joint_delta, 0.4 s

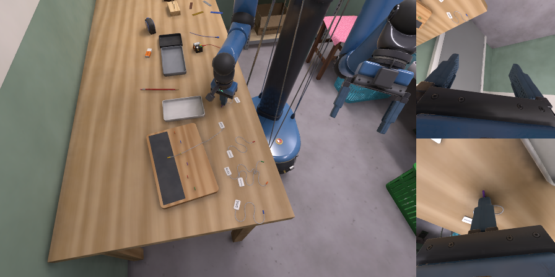R joints -12 -2 104 2 -110 -170, 378 -148 17, -16 0 -99, 3 -100 0, 0. L joints 6 14 137 1 -110 -6, 533 257 323, 66 5 -75, 0 100 6, 94. Torso joints 690. Camera 976 100 739, -47 -25 -85, -48 88 0

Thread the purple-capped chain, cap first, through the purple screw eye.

R500501509500490500500
